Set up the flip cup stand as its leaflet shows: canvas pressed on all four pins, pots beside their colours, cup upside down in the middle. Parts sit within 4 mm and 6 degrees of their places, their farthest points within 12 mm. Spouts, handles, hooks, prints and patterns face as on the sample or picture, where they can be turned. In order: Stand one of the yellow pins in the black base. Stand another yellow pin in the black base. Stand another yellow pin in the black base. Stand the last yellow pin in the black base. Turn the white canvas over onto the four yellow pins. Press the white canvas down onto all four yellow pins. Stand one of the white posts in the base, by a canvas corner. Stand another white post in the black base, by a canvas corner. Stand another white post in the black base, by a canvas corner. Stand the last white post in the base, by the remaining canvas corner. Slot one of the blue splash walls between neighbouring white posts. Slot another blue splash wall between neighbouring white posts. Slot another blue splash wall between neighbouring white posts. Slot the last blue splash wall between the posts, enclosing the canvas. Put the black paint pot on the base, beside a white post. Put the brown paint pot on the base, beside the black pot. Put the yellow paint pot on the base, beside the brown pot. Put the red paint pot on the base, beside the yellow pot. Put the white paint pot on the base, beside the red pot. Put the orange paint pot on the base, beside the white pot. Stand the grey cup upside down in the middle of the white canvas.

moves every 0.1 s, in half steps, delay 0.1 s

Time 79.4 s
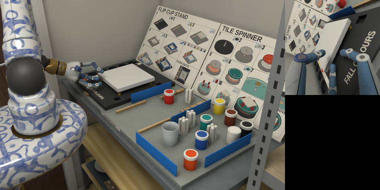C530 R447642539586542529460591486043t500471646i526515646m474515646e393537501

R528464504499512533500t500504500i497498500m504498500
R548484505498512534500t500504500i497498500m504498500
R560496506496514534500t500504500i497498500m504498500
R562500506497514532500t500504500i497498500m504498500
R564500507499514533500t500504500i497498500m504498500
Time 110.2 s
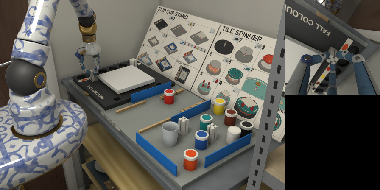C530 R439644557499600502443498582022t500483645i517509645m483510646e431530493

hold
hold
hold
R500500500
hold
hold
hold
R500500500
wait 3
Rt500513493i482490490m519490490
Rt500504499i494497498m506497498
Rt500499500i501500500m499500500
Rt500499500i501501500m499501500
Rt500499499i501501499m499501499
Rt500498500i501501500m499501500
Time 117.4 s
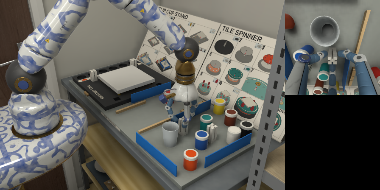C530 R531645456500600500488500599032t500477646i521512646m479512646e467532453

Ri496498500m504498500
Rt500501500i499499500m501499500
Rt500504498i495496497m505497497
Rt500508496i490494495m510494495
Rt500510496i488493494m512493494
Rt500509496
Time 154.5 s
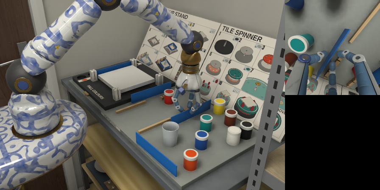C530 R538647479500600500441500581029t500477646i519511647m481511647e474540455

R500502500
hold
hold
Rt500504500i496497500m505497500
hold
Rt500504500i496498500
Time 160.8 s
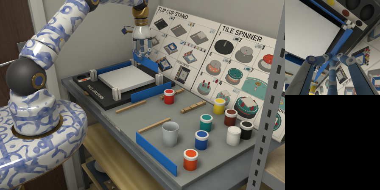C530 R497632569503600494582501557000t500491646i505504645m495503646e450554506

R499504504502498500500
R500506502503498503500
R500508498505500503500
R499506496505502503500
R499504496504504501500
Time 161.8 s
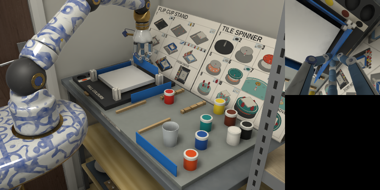C530 R497636569500600498582501557000t500491646i505504645m495503646e451553505

hold
R500512500
R500524500
R500530500
R500530500502500500500
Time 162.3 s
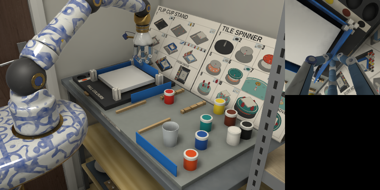C530 R497640569500600498582501557000t500491646i505504645m495503646e452555506

R500524500
R500518500
hold
hold
hold
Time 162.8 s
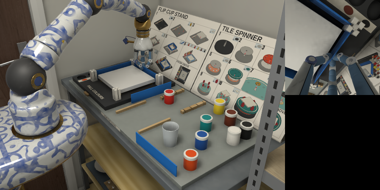C530 R497644569500600499582501557000t500490646i505504645m495504646e453556507

Rt500519489i478487482m524486481
Rt500507497i492495495m509495495
Rt500499500i501500500m499500500
Rt500499500i501501500m499500500
Rt500498499i501501499m499501499
Rt500498499i502501499m498501499
Rt500495500i505502500m495503500
Rt500494500i505502501m494503500
Rt500494501i505502501m494502501
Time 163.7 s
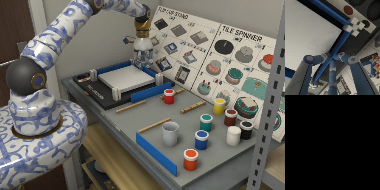C530 R497645569500600499582501557008t500486646i509506645m491506646e453556507

Rt500494501
hold
Rt500494502
R498498500
Rt500494503
hold
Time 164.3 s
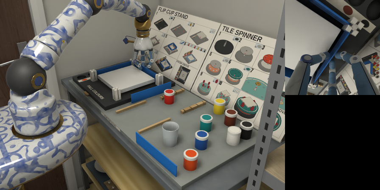C530 R497644569500600499582500557016t500483645i513508646m486508647e453556507

hold
R498482500t500487502i506503500m494504500
R499462496t500485502
R501444478t500494500m495503500
R504440456t500504499
R505456427t500507499
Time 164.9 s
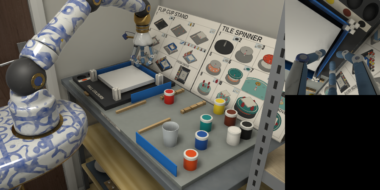C530 R497637567500600499582500557032t500470648i518510646m481511647e451552504

R504478404
R504492396
R504494394t500501500
R504494394500498502500
R506496397
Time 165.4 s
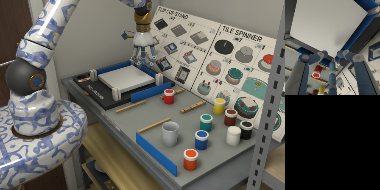C530 R498631543501600500582500557029t500477647i519511646m481511647e448534489

R506496397
R504496396
R504496396
R506496397
R506498397
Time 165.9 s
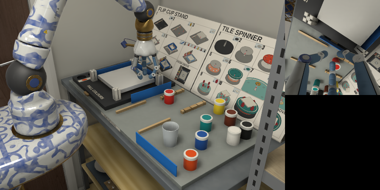C530 R500630514500600500582500558029t500477647i519511646m481511647e445524473

R504498396498498500500
R505500399
R505500399
R506502397
R504502396500500502500
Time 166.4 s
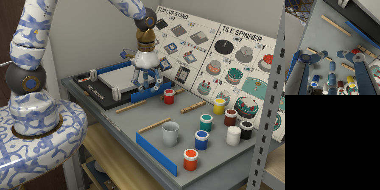C530 R501630485500600500581500559029t500477647i519511646m481511647e441519460

R504502396
R506504397500500500500
R505504399
R505502399
R505504399
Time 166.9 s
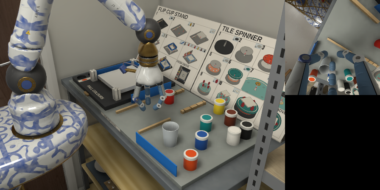C530 R503631457500600500581500559029t500477647i519511646m481511647e440517451

R505510400
R503528418
R502546441498498500500
R501550469e539516501
R500542490
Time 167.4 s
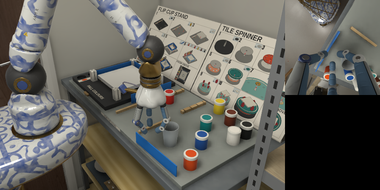C530 R504637433500600500580500560029t500477647i519511646m481511647e446519446

R500522498
R500506500
hold
hold
R499516496
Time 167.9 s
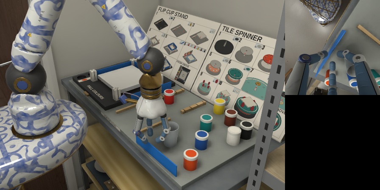C530 R504643431500600500580500560029t500477647i519511646m481511647e450521446

R496532489
R498532491
R499524498
hold
hold
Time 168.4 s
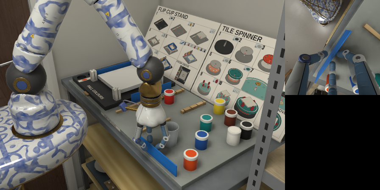C530 R503649430500600500580500560029t500477647i519511646m481511647e455523445

R500500500
hold
Rt500503500i498499501m503498500
Rt500505500i496498501m505497500
Rt500505500i496498500
Rt500505500i495497500m505497500
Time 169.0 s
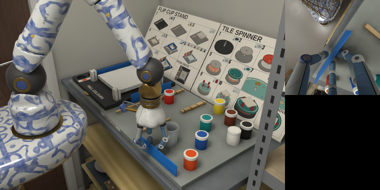C530 R503650430500600500580500560023t500481647i517510647m483509647e455524445

Rt500505500i495497500m505497500
Rt500505500i495497500m505497500
Rt500505500i495497500m505497500
Rt500505500i495497500m505497500
Rt500505500i495497500m505497500
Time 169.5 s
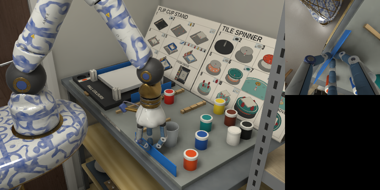C530 R503650430500600500580500560008t500488647i511506647m490506647e455524445

Rt500500499i494497499m501499499
Rt500502499i497498498m503498498
Rt500512493i486491490m515491490
Rt500522487i477486481m525485481
Rt500527482i471482474m530482473
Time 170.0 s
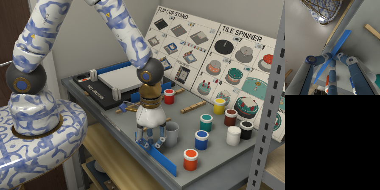C530 R503650430500600500580500560001t500490646i506504646m494504646e455524445

Rm529482474
hold
Rt500525484i472483474
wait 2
R500488500m529482474
R499472504
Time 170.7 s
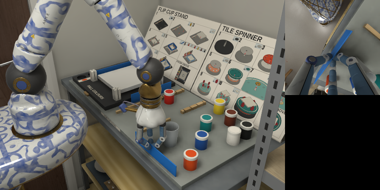C530 R503649430500600500580500560000t500491646i505504645m495504646e455524445

R491452522
R479438544
R468448568
R459466587498502500500
R455474596
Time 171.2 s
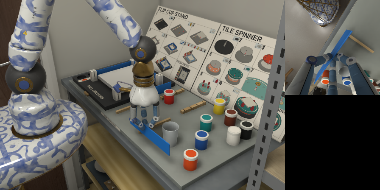C530 R498637442500600499580500560000t500491646i505504645m495504646e442517448

R454476598
R454476598500500502500
R454478598500500502500
R454478598500500500500
R452478598500502500500
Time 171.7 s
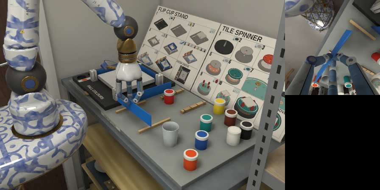C530 R485630469501600497581501559000t500491646i505504645m495504646e428514451

R454480598
R454480600500500502500
R456482601500500502500
R456484601500502500500
R454484600
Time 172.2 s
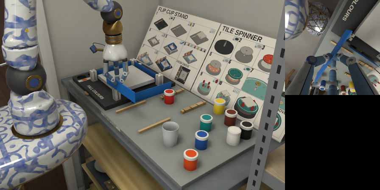C530 R472625496502600496581501558000t500491646i505504645m495504646e423513454

R454484600500500500500
R454484602
R454486600500500502500
R454488600
R457494597500502500500
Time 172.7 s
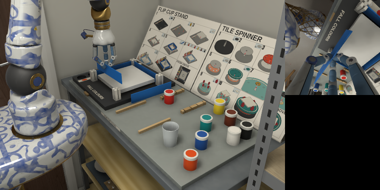C530 R459620523502600494582502557000t500491646i505504645m495504646e425515464

R463518580
R472542557500500500500
R487548530
R498542510
R500524500
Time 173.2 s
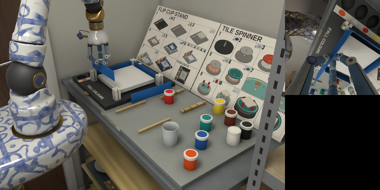C530 R452628539502600493582502557000t500491646i505504645m495504646e429521478

R500508498
hold
hold
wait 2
R500502500
R502506500
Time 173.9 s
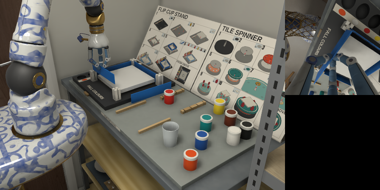C530 R452630539502600494582502557000t500491646i505504645m495504646e430522480

R502510500500502502500
R500512500
R500512500
R500510502
R499506504500498500500
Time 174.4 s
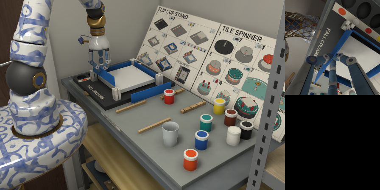C530 R452633539501600494583503556000t500491646i505504645m495504646e431523481

R499504504
R500506500503498503500
R500508498505500503500
R501506496503502503500
R499504498502504500500
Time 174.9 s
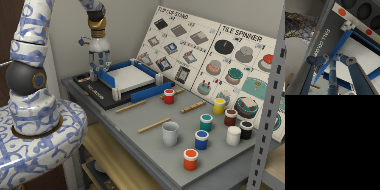C530 R452635540500600495582503557000t500491646i505504645m495504646e432523482

R499504498502504500500
R500504498
R502506499501498502500
R502506500
R500502500500498500500
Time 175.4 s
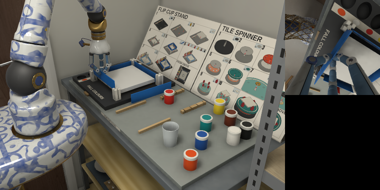C530 R452637539498600497583503556000t500491646i505504645m495504646e432523481

hold
hold
hold
R500510500
R500520500500502498500
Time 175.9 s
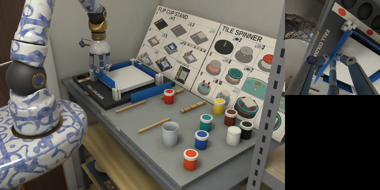C530 R452637540498600497582503557000t500491646i505504645m495504646e432523482

R500526500
R500526498502500499500
R500520500
R500514500
hold
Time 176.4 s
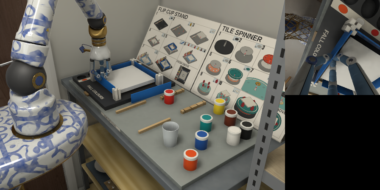C530 R452643540500600498583501556000t500491646i505504645m495504646e433525484

hold
hold
R500500500t500513493i484490489m516490489
Rt500499500i499500500m501500500
Ri501500500m499500500
